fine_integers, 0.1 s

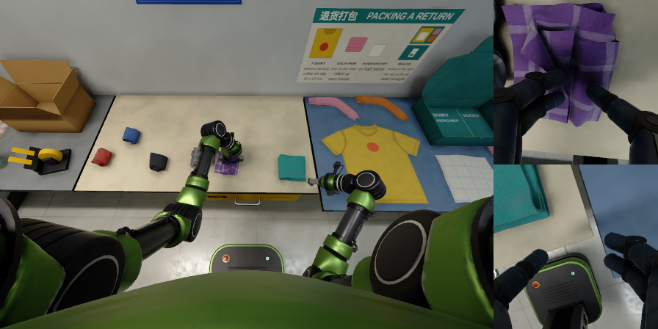R 402 -311 890, 28 0 -96, -26 -96 -7, 55, tips 0 -36 145, 12 36 147, -12 36 147. L 552 76 835, 1 9 -100, -9 -99 -9, 20, tips 0 19 145, 12 -18 146, -12 -18 146. Base. Head 0 62. Camera 97 -1 1665, 47 0 -88, 0 -100 0
40227,-31108,89050,-30450,4133,-4298,5516,0,-3638,14507,1151,3588,14696,-1152,3587,14672,55196,7569,83481,-30461,1422,-106,2025,0,1914,14534,1151,-1845,14648,-1152,-1798,14622,0,0,0,1,10836

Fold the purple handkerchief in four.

40228,-31117,89047,-30453,4133,-4297,5488,0,-3620,14507,1152,3578,14703,-1152,3552,14668,55187,7633,82412,-30462,1437,-118,2036,0,1940,14541,1152,-1841,14637,-1152,-1735,14566,-5,11,3,28,10831
